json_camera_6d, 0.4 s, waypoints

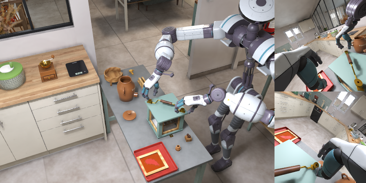R 96 27 1855, 2 76 65, -87 34 -37, 40, tips 22 27 154, 33 88 154, 9 88 154. L 294 119 1647, -31 63 71, 95 18 25, 60, tips 22 -18 153, 33 -98 154, 9 -98 155. Base. Camera 1514, -1 -75 -66
{"right": {"position": [0.096, 0.027, 1.855], "rotation": [0.500, 0.559, -0.661, -0.866, 0.339, -0.368], "gripper": 0.040, "thumb": [0.022, 0.027, 0.154], "index": [0.033, 0.088, 0.154], "middle": [0.009, 0.088, 0.154]}, "left": {"position": [0.294, 0.119, 1.647], "rotation": [-0.028, -0.756, 0.654, 0.952, 0.180, 0.249], "gripper": 0.060, "thumb": [0.022, -0.018, 0.153], "index": [0.033, -0.098, 0.154], "middle": [0.009, -0.098, 0.155]}, "base": [0.000, 0.000, 0.000]}

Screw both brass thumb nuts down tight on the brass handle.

{"right": {"position": [0.111, -0.013, 1.864], "rotation": [0.430, 0.555, -0.712, -0.902, 0.233, -0.364], "gripper": 0.050, "thumb": [0.022, 0.021, 0.153], "index": [0.033, 0.094, 0.154], "middle": [0.009, 0.095, 0.154]}, "left": {"position": [0.294, 0.120, 1.647], "rotation": [-0.028, -0.756, 0.654, 0.952, 0.179, 0.249], "gripper": 0.059, "thumb": [0.022, -0.018, 0.153], "index": [0.033, -0.098, 0.154], "middle": [0.009, -0.098, 0.155]}, "base": [0.000, 0.000, 0.000]}
